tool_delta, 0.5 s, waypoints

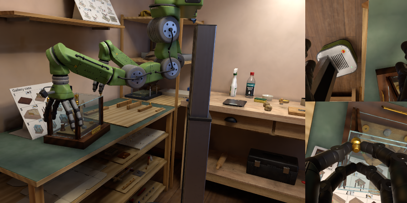R -311 284 1439, -21 98 0, 0 0 -100, 8, tips 18 -11 146, 18 12 146, -18 5 146, -18 -6 145. L -339 311 926, 0 100 0, -87 0 49, 126, tips 18 74 147, 18 -74 147, -18 -74 147, -18 74 147. Base. Camera 1356, 1 23 97, 100 -4 0

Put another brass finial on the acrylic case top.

R502500508500500500492t500500500m500500500r500500500 L500500500500500500500 B500500500
